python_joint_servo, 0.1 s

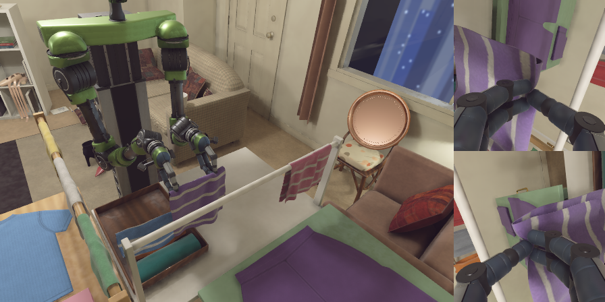R joints -21 10 124 -41 -43 -146, 659 -104 321, 84 -4 -54, -53 12 -84, 0, tips 0 -5 143, 12 6 145, -12 7 145. L joints -25 11 122 -40 -43 -147, 659 56 322, 84 -3 -54, 54 7 84, 0, tips 0 6 142, 12 -6 144, -12 -6 144. Torso joints 551. Base. Camera 1305 -412 1004, -63 51 -59, 60 80 5
right.servo_j([-0.364, 0.171, 2.157, -0.718, -0.755, -2.554])
right.gripper.move(0.000)
right.move_thumb(0.000, -0.005, 0.143)
right.move_index(0.012, 0.006, 0.145)
right.move_middle(-0.012, 0.007, 0.145)
left.servo_j([-0.437, 0.198, 2.125, -0.707, -0.746, -2.570])
left.gripper.move(0.000)
left.move_thumb(0.000, 0.006, 0.142)
left.move_index(0.012, -0.006, 0.144)
left.move_middle(-0.012, -0.006, 0.144)
torso.move(0.551)
base.move(0.000, 0.000, 0.000)

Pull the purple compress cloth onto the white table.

right.move_thumb(0.000, 0.009, 0.135)
right.move_index(0.012, -0.007, 0.139)
right.move_middle(-0.012, -0.006, 0.139)
left.move_thumb(0.000, -0.007, 0.136)
left.move_index(0.012, 0.004, 0.140)
left.move_middle(-0.012, 0.004, 0.140)
